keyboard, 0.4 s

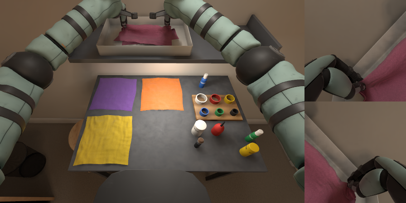R 66 308 622, 0 96 29, 1 -29 96, 0, tips 16 40 102, 19 49 106, 7 43 105. L -121 307 623, 0 96 29, 0 29 -96, 0, tips 16 -32 104, 19 -42 106, 4 -35 102. Base. Head 0 52. Camera 691, 0 82 57, 100 0 0

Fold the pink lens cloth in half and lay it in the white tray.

R> a1 f15 w22 L> f16 w22
